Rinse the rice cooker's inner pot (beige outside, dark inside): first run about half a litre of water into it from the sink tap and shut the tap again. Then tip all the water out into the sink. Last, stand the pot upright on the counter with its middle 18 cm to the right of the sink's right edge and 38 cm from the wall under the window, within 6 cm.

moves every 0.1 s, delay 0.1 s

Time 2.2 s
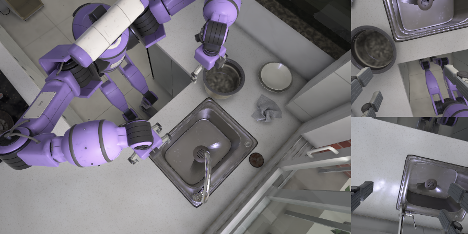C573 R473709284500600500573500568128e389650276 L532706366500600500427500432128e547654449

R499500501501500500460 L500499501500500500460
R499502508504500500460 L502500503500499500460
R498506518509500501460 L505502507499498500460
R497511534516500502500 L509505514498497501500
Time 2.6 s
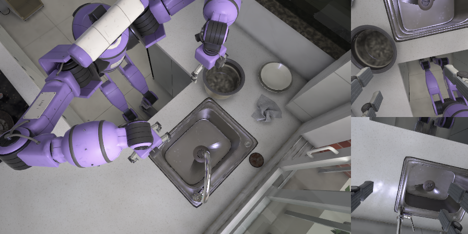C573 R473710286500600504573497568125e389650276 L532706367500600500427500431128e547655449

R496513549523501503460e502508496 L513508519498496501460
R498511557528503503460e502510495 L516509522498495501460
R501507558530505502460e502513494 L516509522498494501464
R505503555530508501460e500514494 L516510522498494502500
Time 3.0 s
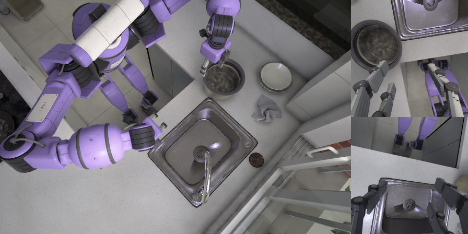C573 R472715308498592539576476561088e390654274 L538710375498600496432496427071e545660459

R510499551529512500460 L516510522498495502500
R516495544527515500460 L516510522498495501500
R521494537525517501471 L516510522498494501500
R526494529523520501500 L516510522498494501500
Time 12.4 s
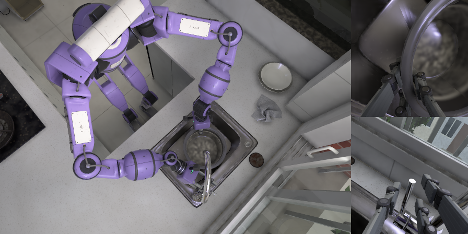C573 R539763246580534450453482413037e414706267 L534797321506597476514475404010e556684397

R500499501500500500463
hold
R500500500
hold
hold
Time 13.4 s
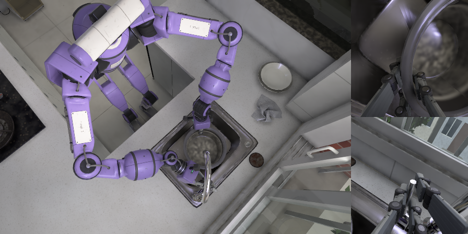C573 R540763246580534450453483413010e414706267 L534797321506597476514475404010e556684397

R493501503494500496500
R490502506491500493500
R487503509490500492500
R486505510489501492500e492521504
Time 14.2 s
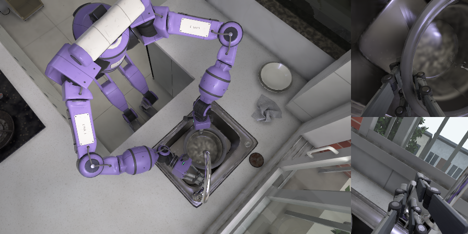C573 R534765253584497445447469421010e410724271 L534797321506597476514475404010e556684397

R489509506498500495500
R491507504
L499498499498500499500
R494505502504499501500
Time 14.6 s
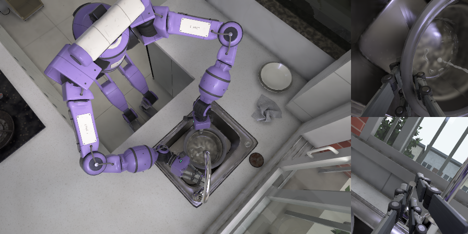C573 R532767254583487446445467424011e410730273 L534797321506597476514475404010e556684397

L499498500
hold
hold
hold
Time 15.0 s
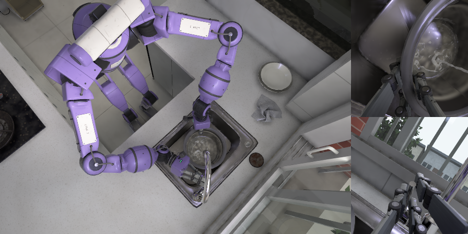C573 R532767255583487446445467424010e410730273 L534797321506597475514475404010e556684397

hold
hold
hold
hold
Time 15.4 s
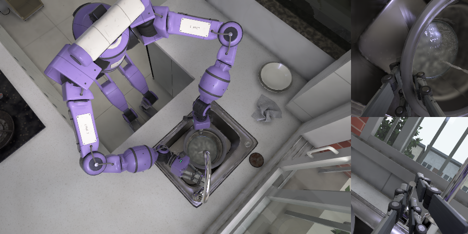C573 R532767255583487446445467424010e410730273 L534797321506597475514475404010e556684397

hold
hold
hold
hold
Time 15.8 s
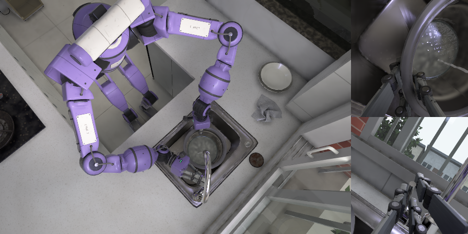C573 R532767255583487446445467424010e410730273 L534797321506597475514475404010e556684397

hold
hold
hold
hold
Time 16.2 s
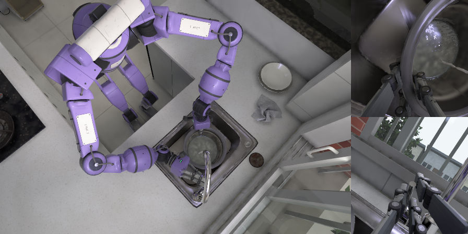C573 R532767255583487446445467424010e410730273 L534797321506597476514475404010e556684397

hold
hold
hold
hold
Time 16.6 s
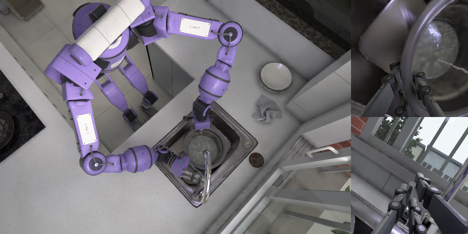C573 R532767255583487446445467424010e410730273 L534797321506597476514475404010e556684397

hold
hold
hold
hold
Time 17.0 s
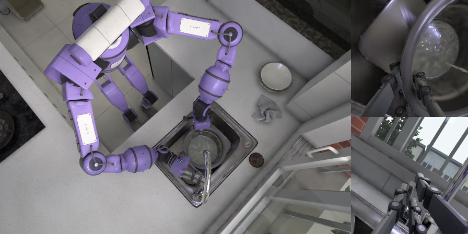C573 R532767255583487446445467424010e410730273 L534797321506597476514475404010e556684397

hold
hold
hold
hold
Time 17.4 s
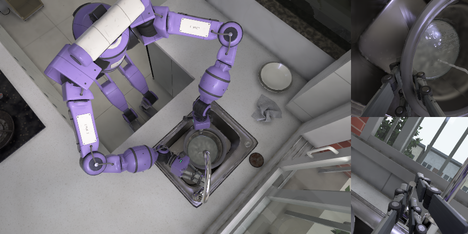C573 R532767255583487446445467424010e410730273 L534797321506597476514475404010e556684397

hold
hold
hold
hold
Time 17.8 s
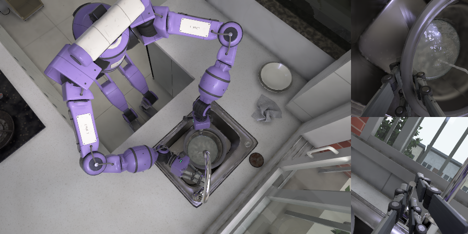C573 R532767255583487446445467424010e410730273 L534797321506597476514475404010e556684397

hold
hold
hold
hold
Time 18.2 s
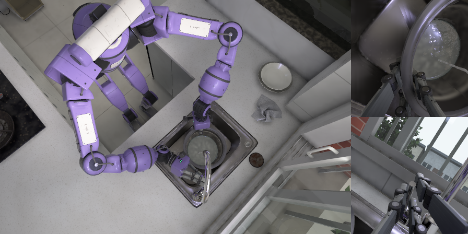C573 R532767255583487446445467424010e410730273 L534797321506597476514475404010e556684396

hold
hold
hold
hold
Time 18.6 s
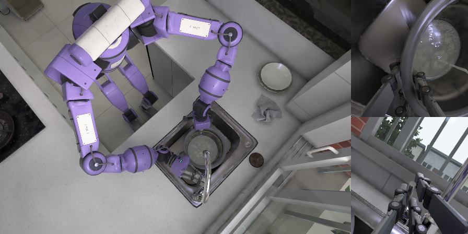C573 R532767255583487446445467424010e410730273 L534797321506597476514475404010e556684396

hold
hold
hold
hold
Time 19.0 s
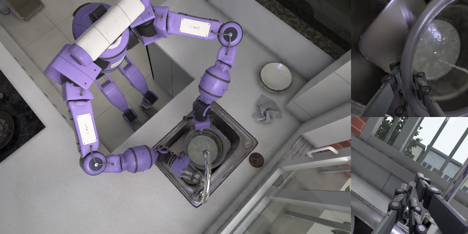C573 R532767255583487446445467424010e410730273 L534797321506597476514475404010e556684396

hold
hold
hold
hold
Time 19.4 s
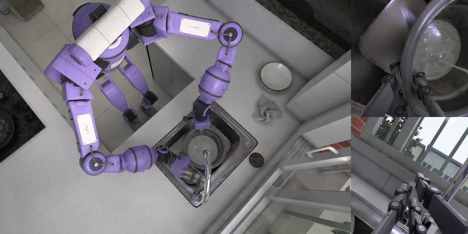C573 R532767255583487446445467424010e410730273 L534797321506597476514475404010e556684396

hold
hold
hold
hold
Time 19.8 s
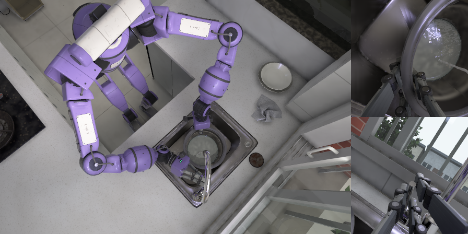C573 R532767255583487446445467424010e410730273 L534797321506597476514475404010e556684396

hold
hold
hold
hold
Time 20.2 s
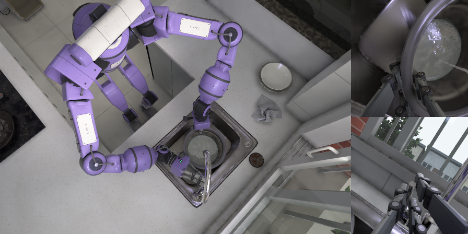C573 R532767255583487446445467424010e410730273 L534797321506597476514476404010e556684396

hold
hold
hold
hold
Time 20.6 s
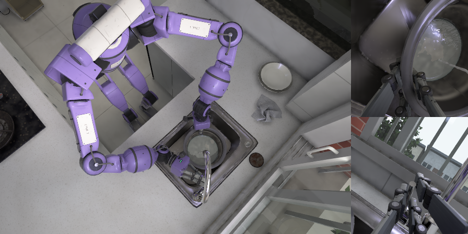C573 R532767255583487446445467424010e410730273 L534797321506597476514476404010e556684396

hold
hold
hold
hold
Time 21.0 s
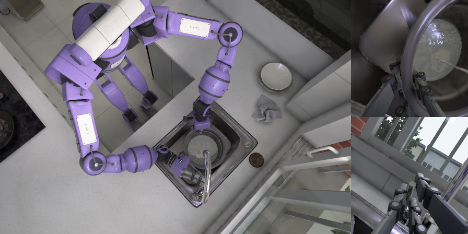C573 R532767255583487446445467424010e410730273 L534797321506597476514476404010e556684396

hold
hold
hold
hold
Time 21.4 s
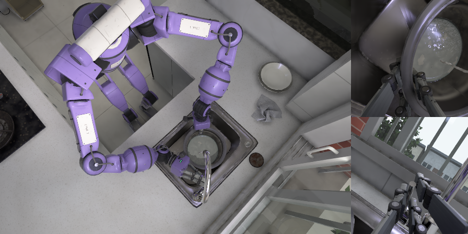C573 R532767255583487446445467424010e410730273 L534797321506597476514476404010e556684396

hold
hold
hold
hold
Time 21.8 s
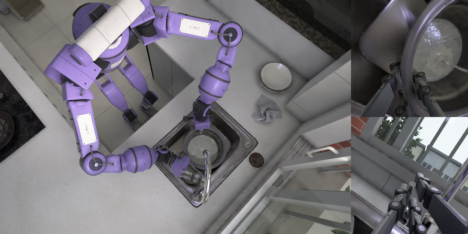C573 R532767255583487446445467424010e410730273 L534797321506597476514476404010e556684396

hold
hold
hold
hold
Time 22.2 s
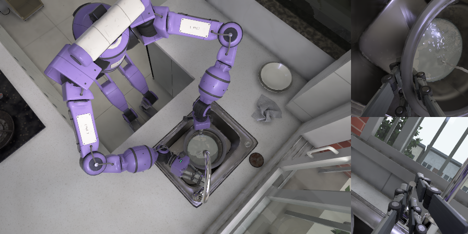C573 R532767255583487446445467424010e410730273 L534797321506597476514476404010e556684396

R496503499507499503500
R499500497510499506500
R502498493513500509500
R505497491514500510500
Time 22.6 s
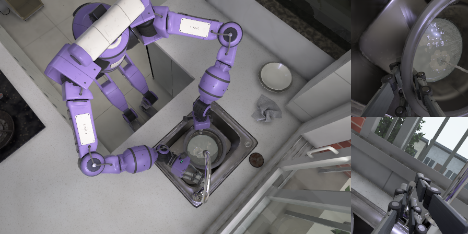C573 R533766253583496445447468421010e410727272 L534797321506597476514476404010e556684396

R507496489514499510500
R509497488513498510500
R510497487513499509500
R510498488512500508500
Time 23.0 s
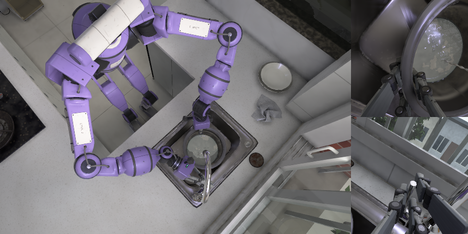C573 R537764249582522447452475416010e411715269 L533797321506597477514476404010e556684396

R509499489510500507500
R508499491507500506500
R506499493504500503500
R505499495501500501500
